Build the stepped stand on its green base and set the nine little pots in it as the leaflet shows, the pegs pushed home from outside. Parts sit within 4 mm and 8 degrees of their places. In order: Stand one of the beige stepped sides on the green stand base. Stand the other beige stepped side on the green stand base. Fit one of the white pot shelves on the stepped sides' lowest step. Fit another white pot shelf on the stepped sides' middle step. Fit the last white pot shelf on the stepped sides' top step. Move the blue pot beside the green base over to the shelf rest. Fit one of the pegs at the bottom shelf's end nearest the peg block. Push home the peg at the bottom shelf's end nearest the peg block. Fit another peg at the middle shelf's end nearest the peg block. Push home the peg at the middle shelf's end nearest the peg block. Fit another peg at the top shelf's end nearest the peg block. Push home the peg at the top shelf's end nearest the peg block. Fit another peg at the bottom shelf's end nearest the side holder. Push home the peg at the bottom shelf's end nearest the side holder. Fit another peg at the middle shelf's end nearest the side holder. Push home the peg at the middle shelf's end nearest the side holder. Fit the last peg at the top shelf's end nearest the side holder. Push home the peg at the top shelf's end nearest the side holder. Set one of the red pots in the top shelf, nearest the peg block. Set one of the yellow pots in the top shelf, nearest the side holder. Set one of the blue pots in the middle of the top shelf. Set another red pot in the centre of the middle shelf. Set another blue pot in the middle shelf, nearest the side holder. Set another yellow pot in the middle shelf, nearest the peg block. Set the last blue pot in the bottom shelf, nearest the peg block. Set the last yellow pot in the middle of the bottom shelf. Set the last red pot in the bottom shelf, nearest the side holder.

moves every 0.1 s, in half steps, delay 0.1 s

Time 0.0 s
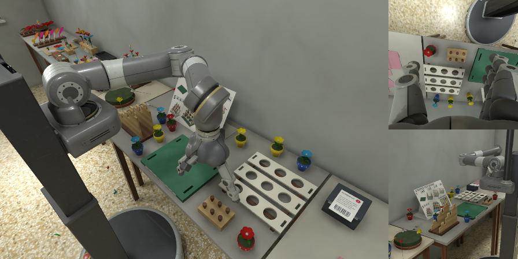C539 R501642363500600500426500567152t500408676i530590678m500590678r470590678e481590458

hold
B500500502
B500500509
B500500518
B500500527
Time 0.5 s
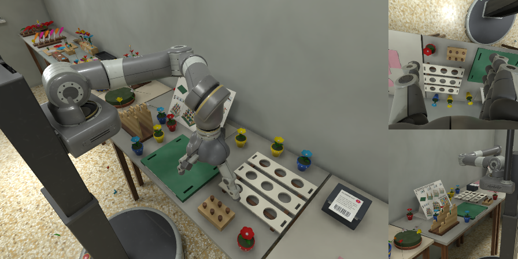C539 R502642365500600500425500566152t500408676i530590678m500590678r470590678e480590459

B500500534
R501500502 B500500542
B500500549
B500500556
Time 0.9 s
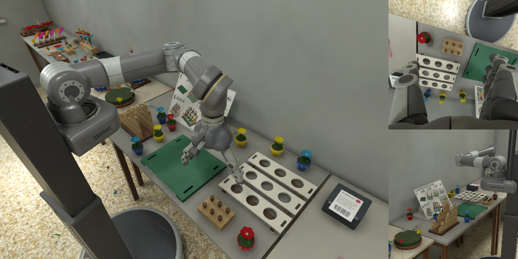C539 R506642379500600500418500557152t500408676i530590678m500590678r470590678e474590469

B500500562
B500500567
R499500502 B500500571
B500500574
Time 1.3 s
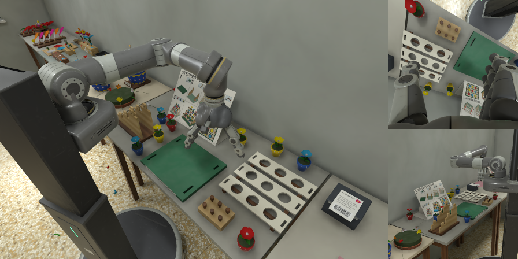C539 R508642403500600500408500540152t500408676i530590678m500590678r470590678e460590484

B500500577
B500500579
B500500580
B500500580
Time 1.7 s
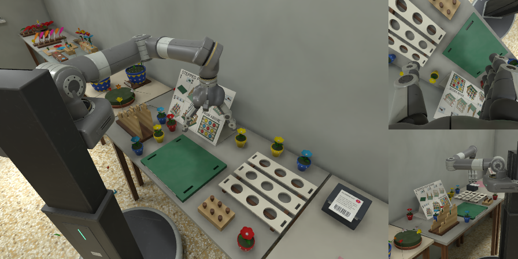C539 R504642433500600500401500517152t500408676i530590678m500590678r470590678e438590500

B500500579
B500500577
B500500574
B500500570
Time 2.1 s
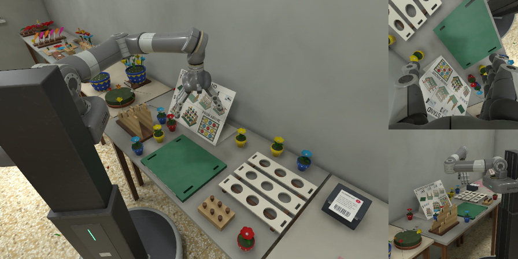C539 R493642461500600500400500492152t500408676i530590678m500590678r470590678e413590510

B500500565
B500500559
B500500553
R502498499 B500500546
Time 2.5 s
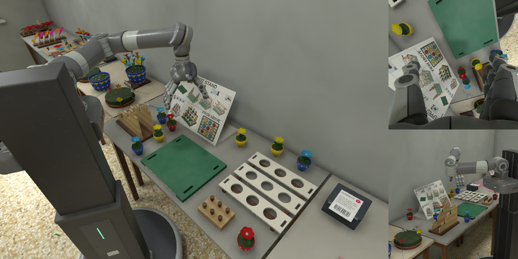C539 R479642481500600500404500473152t500408676i530590678m500590678r470590678e390590514

B500500539
R501500498 B500500531
B500500523
B500500514
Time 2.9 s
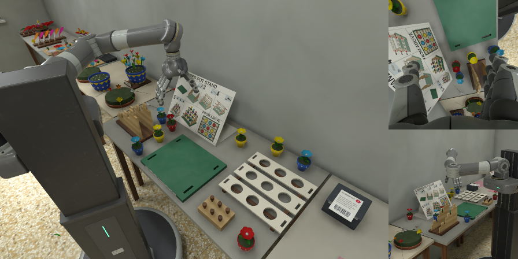C539 R470642491500600500407500462152t500408676i530590678m500590678r470590678e376590513

R502500499 B500500506
B495500501
B485500500
B473500500
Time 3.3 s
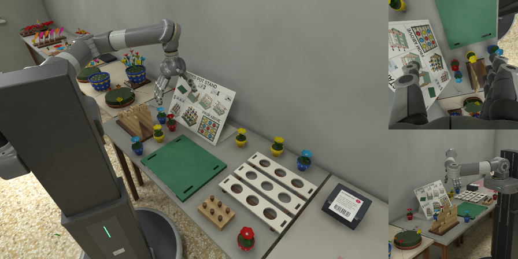C539 R469642492500600500408500461152t500408676i530590678m500590678r470590678e374590513

B462500500
B453500500
B446500500
B440500500
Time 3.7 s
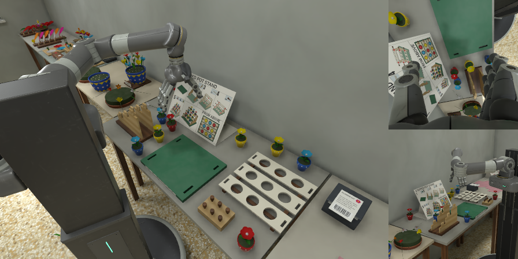C539 R476642475500600500408500461152t500408676i530590678m500590678r470590678e380590498

B437500500
B436500500
B438500500
B441500500
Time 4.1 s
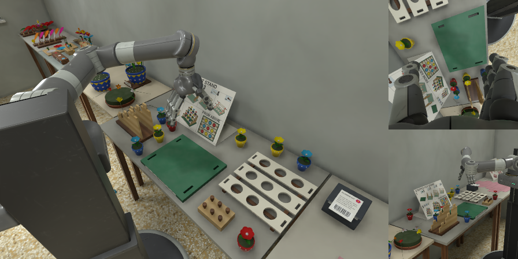C539 R488642449500600500408500461152t500408676i530590678m500590678r470590678e391590473

B446500500
B454500500
B463500500
B474500500
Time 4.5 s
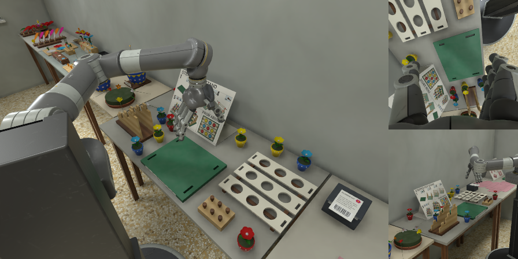C539 R497642427500600500408500461152t500408676i530590678m500590678r470590678e401590450

B485500501
B495500499
B500500491
B501500479
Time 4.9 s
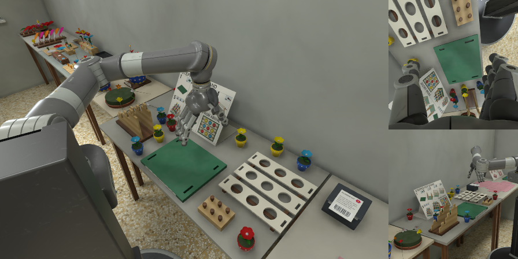C539 R499642422500600500408500461152t500408676i530590678m500590678r470590678e404590443

R501500498 B500500467
B500500456
R501500498 B500500447
B500500439
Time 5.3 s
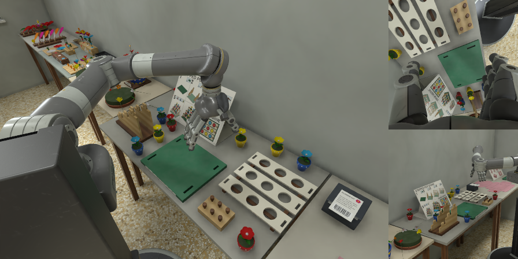C539 R508642412500600500404500471152t500408676i530590678m500590678r470590678e414590444

B500500432
B500500427
B500500425
R500500500 B500500425
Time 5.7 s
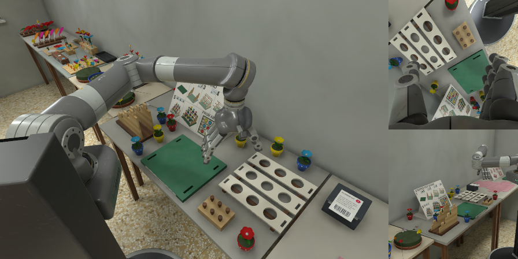C539 R523642390500600500400500492152t500408676i530590678m500590678r470590678e437590442

B500500426
B500500429
B500500434
B500500441
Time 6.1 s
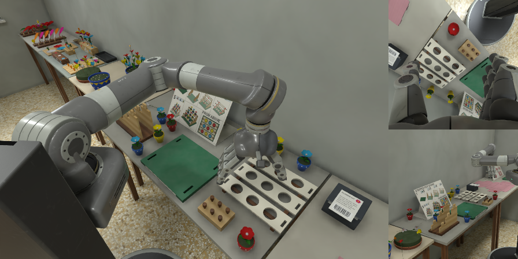C539 R534642364500600500401500515152t500408676i530590678m500590678r470590678e461590434

B500500450
B500500460
B500500470
B500500482
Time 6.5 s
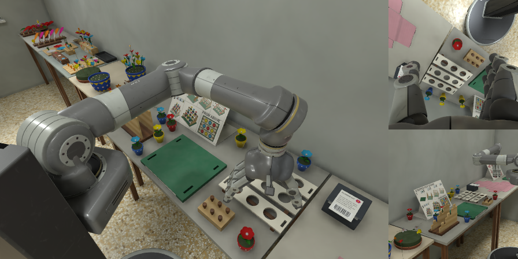C539 R537642347500600500404500529152t500408676i530590678m500590678r470590678e477590425

R499500502
hold
hold
R500498500
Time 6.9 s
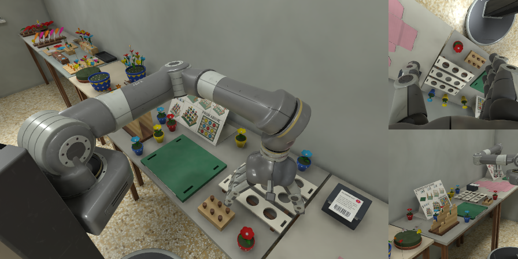C539 R537642345500600500405500531152t500408676i530590678m500590678r470590678e480590423

hold
hold
R497500503500498500500t500501500i500499500m500499500r500499500
R484502519500486500500t500509500i500491500m500491500r500491500
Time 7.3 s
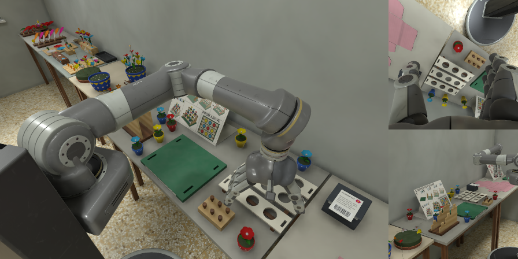C539 R537642345500600500405500531152t500408676i530590678m500590678r470590678e480590423

R467504538500472500500t500512500i500488500m500488500r500488500
R450504558500460500500t500511499i500489499m500489499r500489499
R440506569500452500500t500508499i500490499m500490499r500490499
R437508573500448500500t500507500i500489500m500489500r500489500
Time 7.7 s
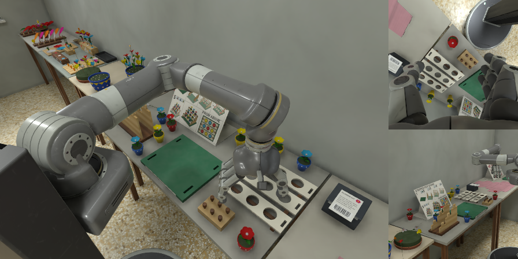C539 R529643355500600500400500507134t500420676i530577678m500577678r470577678e470588430

R438508575500446500500t500507500i500488500m500488500r500488500
R437506573500446500500t500507500i500488500m500488500r500488500e398484537
R437506573501448502500t500507500i500488500m500488500r500488500e396488531
R437508573501448502500t500508499i500488500m500488500r500488500
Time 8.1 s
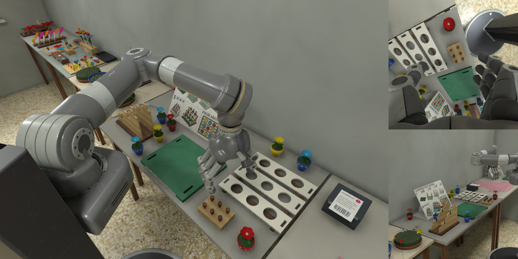C539 R515645371501600500406501466112t500427676i530563678m500563678r470563678e447584440

R437508573500448500500t500508499i500488500m500488500r500488500
R437506573500448500500t500509499i500488500m500488500r500488500
R437506573501448502500t500510500i500488500m500488500r500488500
R437508573501446502500t500511500i500488500m500488500r500488500
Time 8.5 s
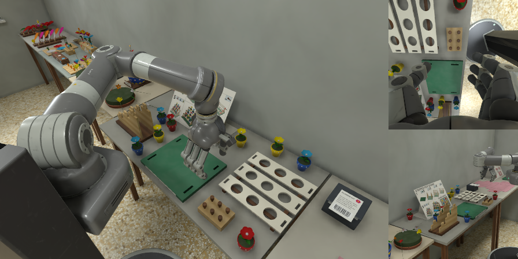C539 R501647388502600500428501431089t500436676i530549678m500549678r470549678e422582444

R437508573502448499500t500512500i500488500m500488500r500488500e390494487
R437506573502448499500t500511500i500488500m500488500r500488500e391496481
R437506573500448500500t500512500i500488500m500488500r500488500e399494474
R439506573500448500500t500512500i500494500m500494500r500494500e407494470
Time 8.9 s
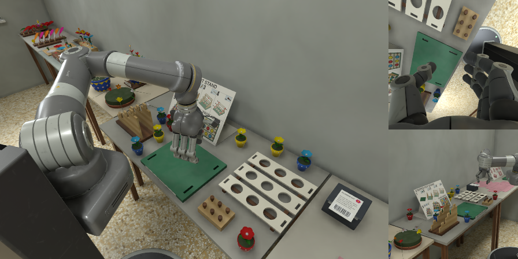C539 R486648405502600501462502408063t500449676i530535678m500535678r470535678e397580441

R439508573500446500500t500512500i500495500m500495500r500495500
R437510573500446500500t500512500i500496500m500496500r500496500
R437506573500448500500t500512500
R437506573500448500500t500504500i500499500m500499500r500499500
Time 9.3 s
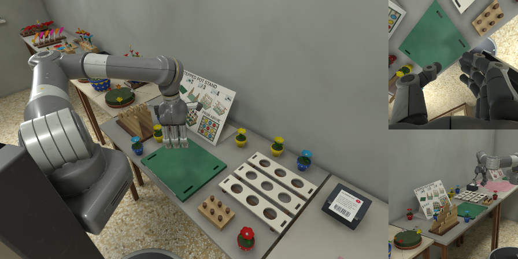C539 R473650421502600501503501400043t500462676i530528678m500528678r470528678e375579434

R437508573500448500500t500505499i500496499m500496499r500496499
R437508573502446499500t500503500i500499500m500499500r500499500e443502460
R437506573502446499500t500505500e448500461
R439506573500448500500e455496465
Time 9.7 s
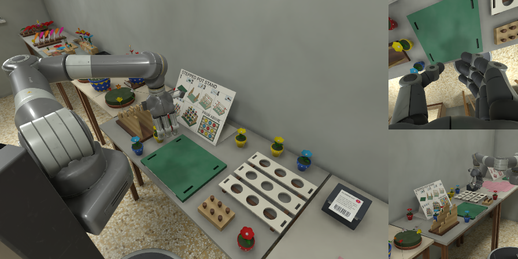C539 R459652437502600502543500410034t500468676i530525678m500525678r470525678e361579424

R437506573500448500500t500506498i500497499m500497499r500497499
R437508573499448498500t500502500i500501500m500501500r500501500
R437508573499448498500
R439508573500448500500t500499501
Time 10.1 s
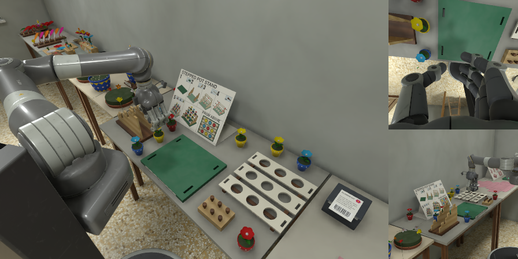C539 R444653454503600502575499434030t500472675i530525678m500525678r470525678e352578417

R439508573500446500500e483496482
R439506573501446498500e485498483
R437506573501448498500e493496491
R437506573500448500500e497496497
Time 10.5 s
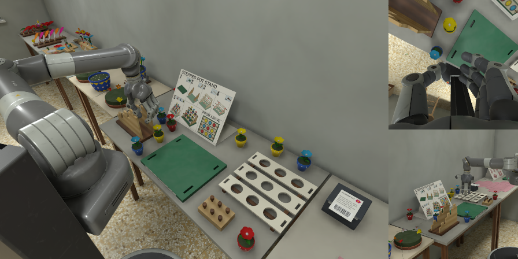C539 R431655471504600502596497471032t500471676i530526678m500526678r470526678e348576413

R439508573500448500500
R437508573499448498500
R437506572499448498500
R437506573500446500500e508498508
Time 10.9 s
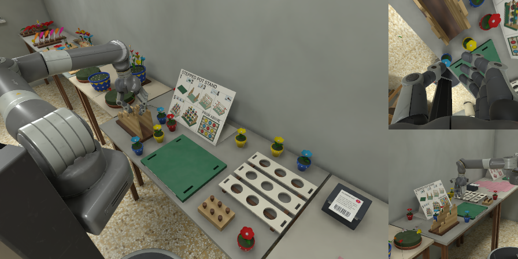C539 R416657487504600502599496511032t500471676i530526678m500526678r470526678e348575413

R439506573502446499500e512504513
R439508573499448498500e514506515
R439512571499450498500
R449530562502456499500
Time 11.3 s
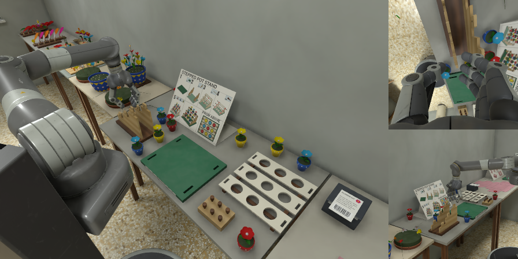C539 R402658504504600502586495550032t500471676i530526678m500526678r470526678e352576416

R461550548502466499500
R480556526500480500500
R494550508e503534503
R502530499502500501500
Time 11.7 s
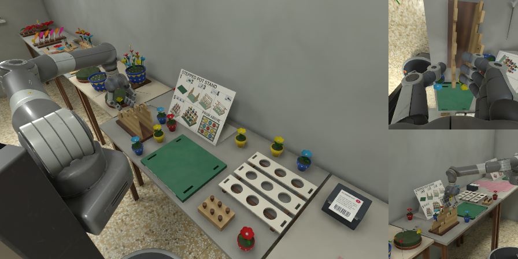C539 R395669513504600502573495568032t500471676i530526678m500526678r470526678e356580421

R501510498
hold
hold
hold
hold
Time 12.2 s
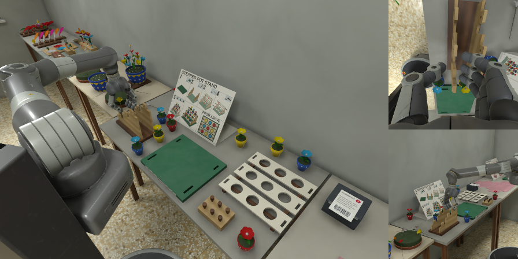C539 R395671513504600503573495568032t500471676i530526678m500526678r470526678e356583421

R503518503
R504538507500502500500
R504552505
R502556501
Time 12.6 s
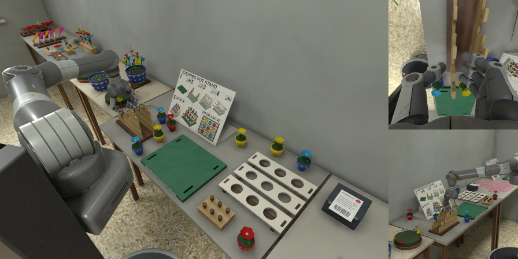C539 R396677514504600503574495567032t500471676i530526678m500526678r470526678e357586421

R501556498e505536503
R499552498e505536503
R500544500e504528501
R500530500e505518505
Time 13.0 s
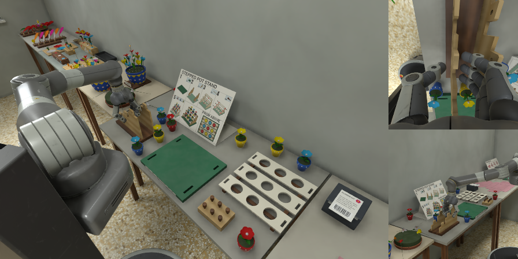C539 R396689513504600503574495567032t500471676i530526678m500526678r470526678e358593422

R500514500e503510503
R500504500
hold
hold
